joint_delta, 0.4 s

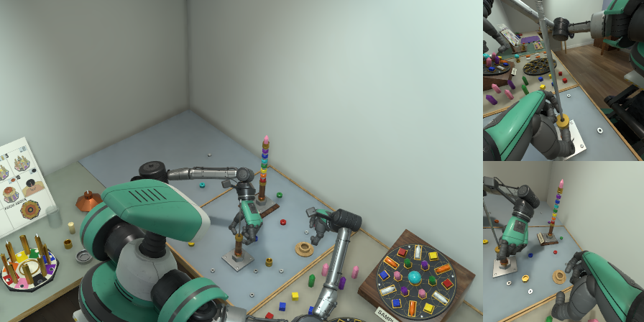R joints 96 50 -47 85 102 -88 -4, 585 -194 966, -22 22 -95, 70 71 0, 24, tips 17 20 106, 17 74 108, 6 44 74, -10 40 66, -21 40 59. L joints 99 32 -73 89 125 -85 -25, 455 4 867, -51 2 -86, 5 100 0, 20, tips 17 -22 106, 17 -72 108, 6 -44 75, -10 -40 66, -21 -39 60. Torso joints 107. Base. Camera -414 -885 2257, 54 55 -64, 74 -68 4

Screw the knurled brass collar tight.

R500500500500500500500501t500499500i500500500m500500500l500500500 L486567507584468599613501t500500500i501499500m500500500r500500500l500500500 B500500500
